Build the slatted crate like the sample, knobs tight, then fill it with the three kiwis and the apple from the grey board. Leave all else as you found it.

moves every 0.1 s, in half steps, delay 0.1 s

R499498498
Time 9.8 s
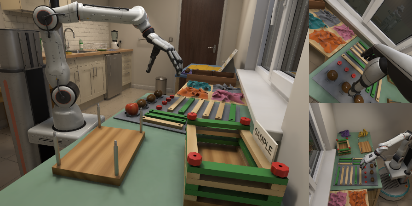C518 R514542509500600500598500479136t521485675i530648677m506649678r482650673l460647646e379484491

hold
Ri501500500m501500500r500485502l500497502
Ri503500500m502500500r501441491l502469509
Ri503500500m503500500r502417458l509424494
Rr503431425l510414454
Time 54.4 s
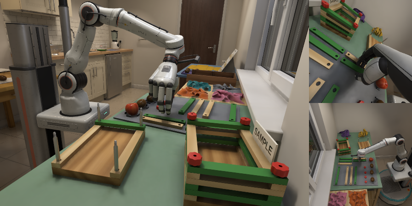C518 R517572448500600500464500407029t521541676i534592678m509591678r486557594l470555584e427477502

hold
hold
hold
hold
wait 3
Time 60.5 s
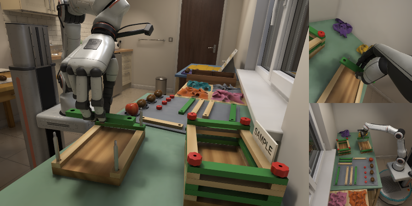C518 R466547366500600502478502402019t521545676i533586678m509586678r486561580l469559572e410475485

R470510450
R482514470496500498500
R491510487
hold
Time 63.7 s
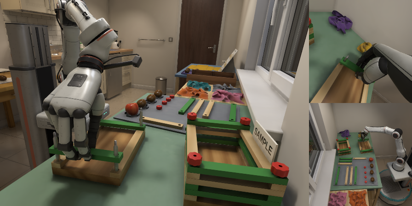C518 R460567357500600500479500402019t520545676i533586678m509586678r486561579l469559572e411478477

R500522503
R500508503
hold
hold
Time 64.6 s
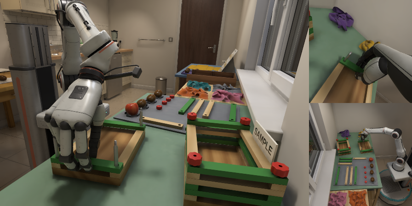C518 R460573357500600500479500402024t520543676i533588678m509588678r486561579l469559572e412478476

Rt500498500i500502500m500502500
Rt500497500i499503500m500503500
Rt500498500
R498486501i500501500m500502500r500498503l500499502
R498464501t501501500r500497509l501497507
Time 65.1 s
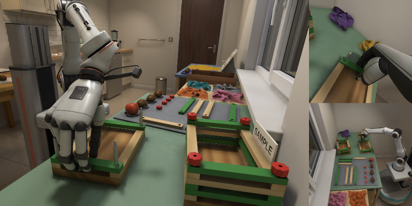C518 R460573357500600500479500402030t520540676i533591678m509591678r486561579l469559572e412478476

R498436501i501500500r500499507l500498505
R498412501i501501500r500499504l502497505
R504398507500496500500r500500503l501498504
R509394516500490500500l501498504
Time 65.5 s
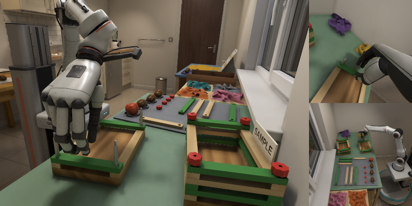C518 R460558357500600499479499402029t521541676i534592678m509592678r486558587l470555579e411477478

R521410537500484500500r500500503
R539438564502480499500r500500503l500500502
R552464584503476500500r500500503
R555486590503476500500l500501502
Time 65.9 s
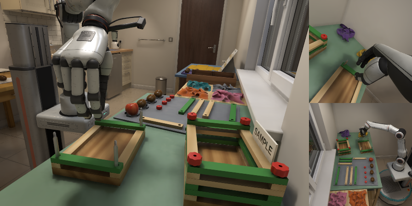C518 R467541367500600499492499400030t521541676i534592678m509592678r486558591l470554583e408474486

R557496593502474499500r500499502
R557502593502474499500
R559504595503476500500
R559506592503476500500
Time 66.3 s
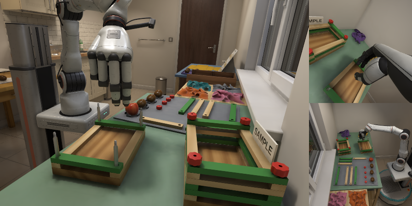C518 R479541387500600499511499401030t521541676i534592678m509592678r486557594l469555585e403471497

R559510592502474499500
R556514592502474499500
R556520592502476499500
R557524591504476499500
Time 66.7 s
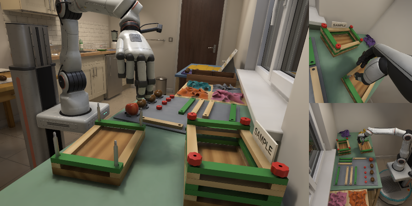C518 R492543407499600499530499404030t521541676i534592678m509592678r486557594l469555585e400470504

R557526591504474499500
R556526589503474497500
R556526592502474499500
R556528592502476499500
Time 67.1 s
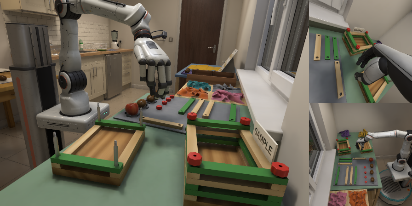C518 R505548426499600499547500412030t521541676i534592678m509592678r486557594l469555585e398470507

R556528589503476497500
R556526589503474497500
R557526591503474497500
R556526589503476500500
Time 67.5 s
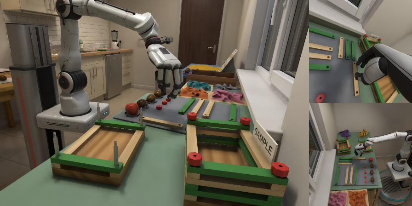C518 R517554446500600499563500422030t521541676i534592678m509592678r486557594l469555585e398470507

R556528589503474500500
R556528589503474497500
R556528592503474497500
R557526591503476497500
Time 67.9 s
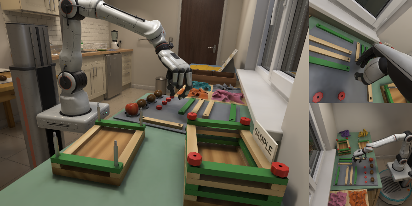C518 R530560465499600500577500436030t521541676i534592678m509592678r486557594l469555585e403470507

R558526588502476499500
R555526588502474499500
R551528583503476497500
R543528568503480497500
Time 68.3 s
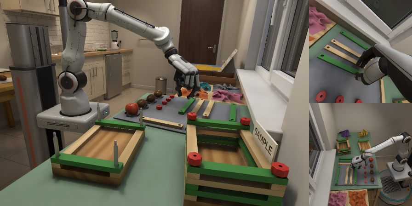C518 R542566485499600499587501451030t521541676i534592678m509592678r486557594l469555585e412471507

R532530552503486497500
R519526531
R508518512
R501508502
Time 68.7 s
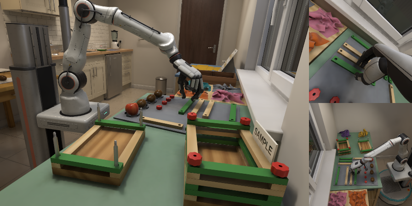C518 R548572494499600500591501459030t521541676i534592678m509592678r486557594l469555585e418473508

hold
hold
hold
hold
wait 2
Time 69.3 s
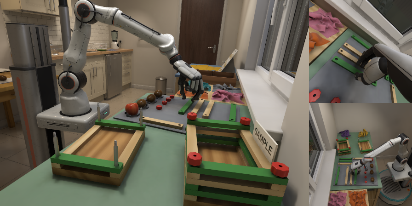C518 R548572494500600500591500458030t521541676i534592678m509592678r486557594l469555585e419473508

R497498497
hold
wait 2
R494510500
R494522500
